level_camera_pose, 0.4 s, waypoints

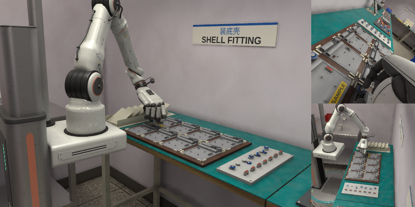R 0 430 1376, 1 100 0, 67 -1 -74, 15, tips 24 41 155, 24 92 157, 9 62 96, -14 59 84, -31 57 77. Base. Camera 456, 0 23 97, 100 -2 0
R500607594501600500567499426015t500500500i500500500m500500500r500500500l500500500 B500500500

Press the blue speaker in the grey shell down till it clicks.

R499612595500600500567499426016t500499500i500501500m500500509r500499506l501499505
